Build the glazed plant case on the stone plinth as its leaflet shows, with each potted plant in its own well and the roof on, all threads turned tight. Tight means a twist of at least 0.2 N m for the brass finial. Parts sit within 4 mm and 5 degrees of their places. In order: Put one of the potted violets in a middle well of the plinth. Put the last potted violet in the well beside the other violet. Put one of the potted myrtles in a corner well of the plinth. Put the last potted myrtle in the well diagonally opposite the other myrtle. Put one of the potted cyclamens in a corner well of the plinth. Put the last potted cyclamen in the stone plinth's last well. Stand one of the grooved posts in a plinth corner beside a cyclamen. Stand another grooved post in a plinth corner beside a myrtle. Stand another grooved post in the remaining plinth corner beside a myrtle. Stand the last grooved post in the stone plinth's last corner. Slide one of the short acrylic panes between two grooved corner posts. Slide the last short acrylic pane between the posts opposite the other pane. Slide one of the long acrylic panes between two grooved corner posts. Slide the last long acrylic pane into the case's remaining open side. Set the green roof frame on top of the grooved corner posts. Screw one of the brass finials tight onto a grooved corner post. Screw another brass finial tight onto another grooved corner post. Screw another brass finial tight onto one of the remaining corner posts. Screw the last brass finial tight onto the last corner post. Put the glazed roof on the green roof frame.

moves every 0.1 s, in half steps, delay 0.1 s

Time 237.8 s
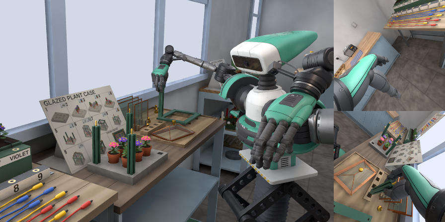C515 R490574655500600500456500410017t515530624i524561626m506562626r490542557l478541551e575549659 L555555402500600500581500559096t515512623i521394624m504394625r487393622l472396602e652543427

R505490389
R505494383e516486498
R504496380
R504502380498502499500
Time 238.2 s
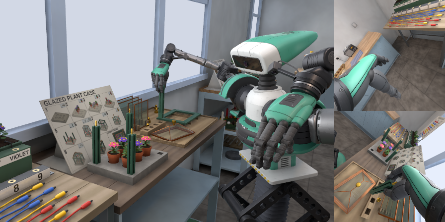C515 R491571634500600500457500410017t515530624i524561626m506562626r490542556l478542551e578546658 L556555402500600500581500559096t515512623i521394624m504394625r487393622l472396602e652543427

R504506382
R504510382
R504514380
R504516380
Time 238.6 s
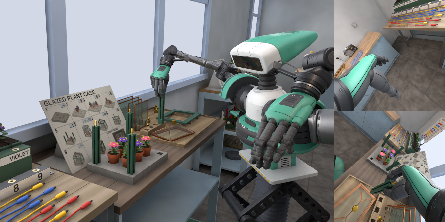C515 R492572610501600500456500410017t515530624i524561626m506562626r490542556l478542551e576547658 L555555402500600500581500559096t515512623i521394624m504394625r487393622l472396602e652543427

R504518382
R504518382
R504520382
R503518384
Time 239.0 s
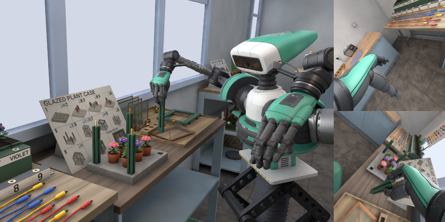C515 R493576587501600500456500410017t515530624i524561626m506562626r490542556l478542551e563556658 L556555402500600500581501559096t515512623i521394624m504394625r487393622l472396602e652543427

R503516384499502502500
R504514387
R505514400
R505512420
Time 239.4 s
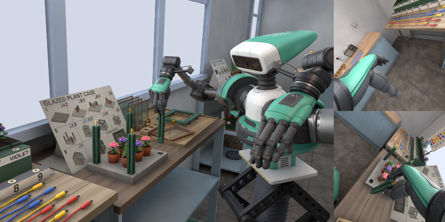C515 R493579564501600500455500411017t515530624i524561626m506562626r490542556l478542551e541574647 L555555402500600500581501559096t515512623i521394624m504394625r487393622l472396602e652543427

R503514451
R502516475
hold
R501506498
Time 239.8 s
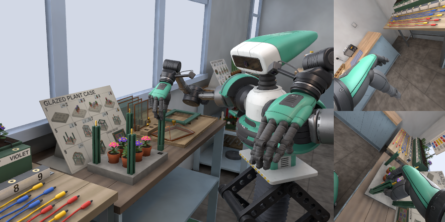C515 R494582552500600500455500411017t515530624i524561626m506562626r490542556l478542551e533578640 L555555402500600500581500559096t515512623i521394624m504394625r487393622l472396602e652543427

hold
hold
hold
hold
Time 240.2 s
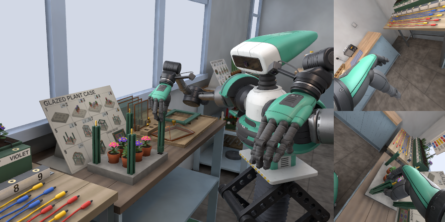C515 R494583551500600499455500411017t515530624i524561626m506562626r490542556l478542551e533578640 L555555402500600500581500559096t515512623i521394624m504394625r487393622l472396602e652543427

R501502503500502500500
R502508501499504502500
R502512501499504502500
R500512500
R500512500
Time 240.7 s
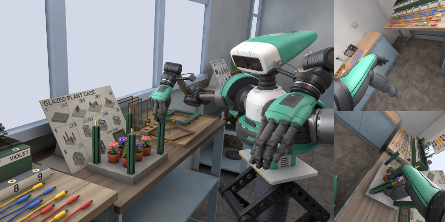C515 R494584552499600499453499412017t515530624i524561626m506562626r490542556l478542551e534578641 L555555402500600500581500559096t515512623i521394624m504394625r487393622l472396602e652543427

R500512500
R500498500
hold
hold
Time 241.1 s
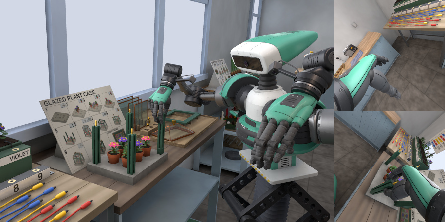C515 R494585552499600499453499412017t514530624i524561625m506562625r490542556l478542551e534579641 L556555402499600500581500559096t515512623i521394624m504394625r487393622l472396602e652543427

hold
hold
hold
R500494500
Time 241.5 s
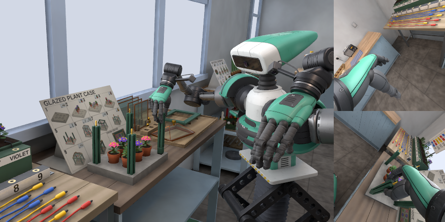C515 R494585552499600499453499412017t514530624i524561625m506562626r490542556l478542551e534579641 L556555402500600500581500559096t515512623i521394624m504394625r487393622l472396602e652543427

R500488500
hold
hold
hold
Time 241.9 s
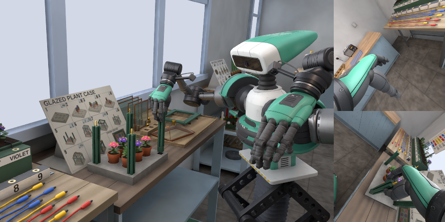C515 R494583552500600499453499412017t514530624i524561625m506562626r490542556l478542551e534578640 L555555402500600500581500559096t515512623i521394624m504394625r487393622l472396602e652543427

hold
R500498500
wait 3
R501502498
hold
R501502498
hold
hold
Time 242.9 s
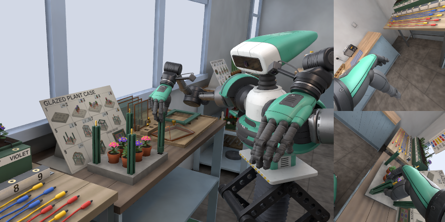C515 R494584551499600499453499412017t514530624i524561625m506562626r490542556l478542551e533578640 L555555402500600500581500559096t515512623i521394624m504394625r487393622l472396602e652543427

R502500501
hold
hold
Rt503517495r500501500
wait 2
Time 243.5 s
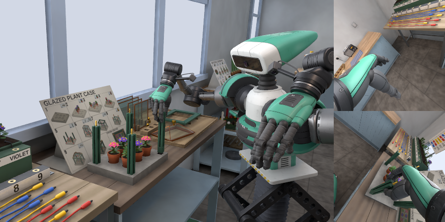C515 R494584551499600499453499412017t514530624i524561625m506562626r490543556l478542551e534578640 L555555402500600500581500559096t515512623i521394624m504394625r487393622l472396602e652543427

R500502500
R500506500
R500510500
R500512500
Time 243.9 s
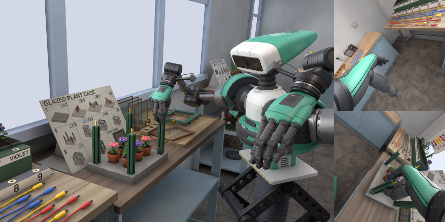C515 R494585551499600499453499412017t515530625i524561625m506562625r490543556l478542551e534579641 L555555402500600500581500559096t515512623i521394624m504394625r487393622l472396602e652543427

R500512500
R500512500
R500512500
R500512500
